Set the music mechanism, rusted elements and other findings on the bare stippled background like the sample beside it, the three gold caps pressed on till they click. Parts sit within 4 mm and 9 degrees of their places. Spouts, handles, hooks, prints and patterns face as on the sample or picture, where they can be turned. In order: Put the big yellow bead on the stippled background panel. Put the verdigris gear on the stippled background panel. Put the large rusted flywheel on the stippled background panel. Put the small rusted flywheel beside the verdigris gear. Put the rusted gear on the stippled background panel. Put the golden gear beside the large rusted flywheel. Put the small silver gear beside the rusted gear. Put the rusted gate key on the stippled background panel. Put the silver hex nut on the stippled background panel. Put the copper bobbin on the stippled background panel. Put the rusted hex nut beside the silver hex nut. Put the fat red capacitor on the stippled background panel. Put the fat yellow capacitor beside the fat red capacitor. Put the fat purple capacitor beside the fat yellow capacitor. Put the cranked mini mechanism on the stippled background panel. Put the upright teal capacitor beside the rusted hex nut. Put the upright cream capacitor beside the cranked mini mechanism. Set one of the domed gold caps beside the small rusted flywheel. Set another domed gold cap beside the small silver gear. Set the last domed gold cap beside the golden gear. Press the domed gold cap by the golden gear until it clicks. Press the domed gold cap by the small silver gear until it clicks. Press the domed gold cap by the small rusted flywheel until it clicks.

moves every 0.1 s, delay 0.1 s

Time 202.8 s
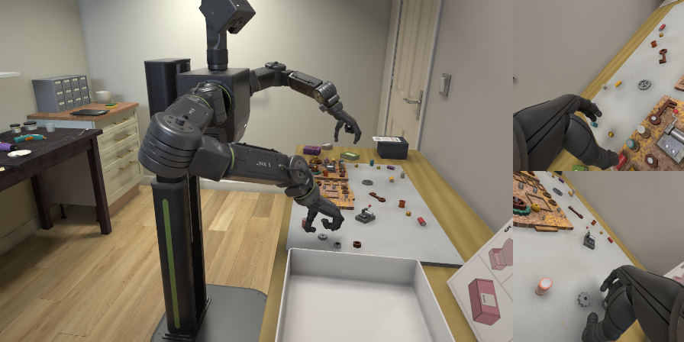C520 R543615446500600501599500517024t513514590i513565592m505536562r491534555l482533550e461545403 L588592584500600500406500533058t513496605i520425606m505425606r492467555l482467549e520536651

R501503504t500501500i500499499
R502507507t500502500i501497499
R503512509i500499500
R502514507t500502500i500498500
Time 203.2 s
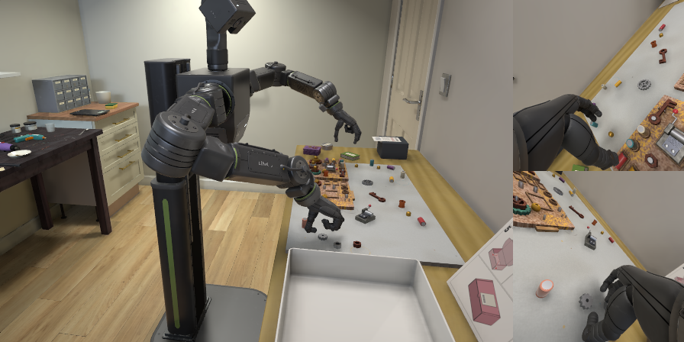C520 R543617448500600501599500517022t513515590i514563591m505536562r491534555l482533550e464544402 L588592584500600500406500533058t513496605i520425606m505425606r492467555l482467549e520536651

R501514505t500500501i500501500
R500511502
R499508501t500499500i500501500
R499505500
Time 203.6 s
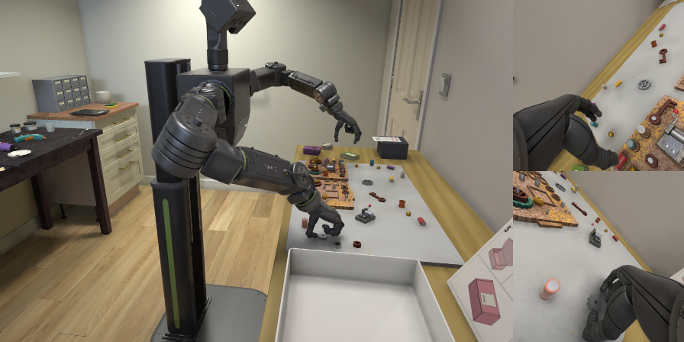C520 R544621449500600501599500517022t513515591i514564591m505536562r491534555l482533550e468545402 L588592584500600500406500533058t513496605i520425606m505425606r492467555l482467549e520536651

R499503500
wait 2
Rt500502500i500498500
Rt501504500i501495501
hold
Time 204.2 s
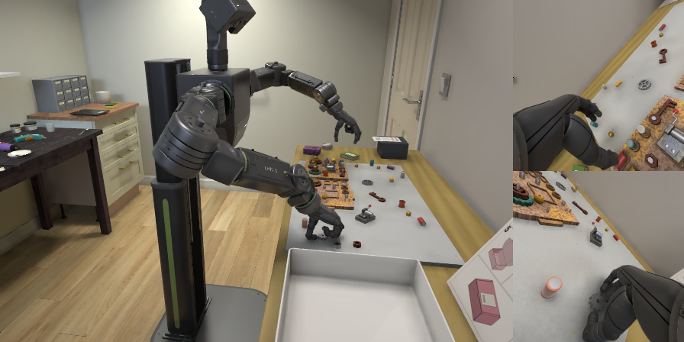C520 R544622449500600501599500517021t513516590i514563591m505536562r491534555l482533550e468545402 L588592584500600500406500533058t513496605i520425606m505425606r492467555l482467549e520536651

Rt500504500
Ri500495500
R498501500t500502500i500495500
Rt500502500i500495500
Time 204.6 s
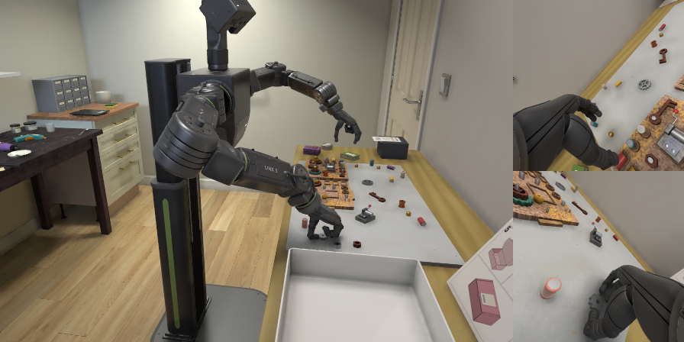C520 R544622449500600501599500517015t514520590i514560592m505536562r491534555l482533550e468545402 L588592584500600500406500533058t513496605i520425606m505425606r492467555l482467549e520536651

Rt501502500i501495500
Rt501503500i501495500
Rt501503500i501495500
Rt500499500i500499500
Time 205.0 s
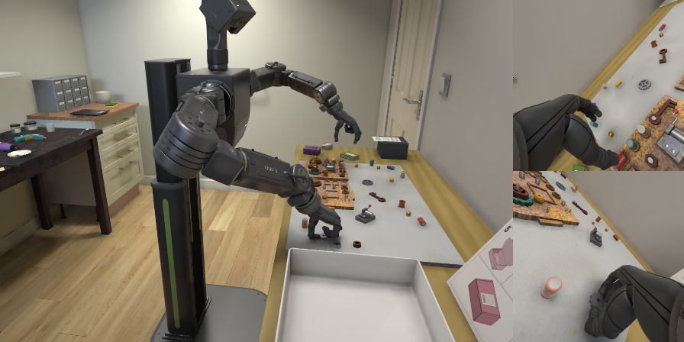C520 R544622449500600501599500517010t515523591i515555591m505536562r491534555l482533550e468545402 L588592584500600500406500533058t513496605i520425606m505425606r492467555l482467549e520536651

Rt500501499i500497499m500500499r500500499l501500499
Rt500505498i501494498m500500497r500500497l501500498
Rt500507497i501493497
R499499500m500500497l501500498
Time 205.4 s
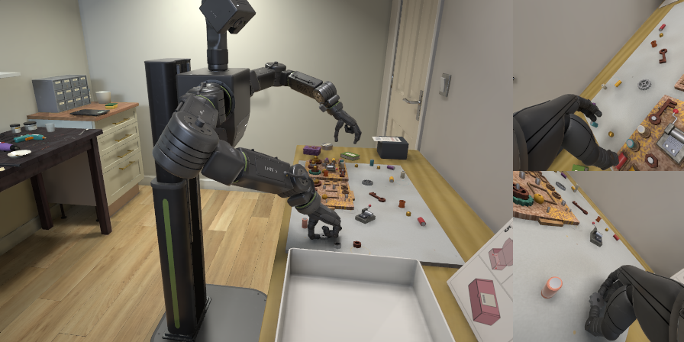C520 R544622449500600501599500517009t514524590i515553591m505536560r491534553l482533548e468545402 L588592584500600500406500533058t513496605i520425606m505425606r492467555l482467549e520536651

R499495500499501500500t500507497i501492497m500500497r500500498l500500498
R500489501r500500498
R504481507500502500500m500500497r500500498l500500498
R510476514500503500500t501507498r500500498
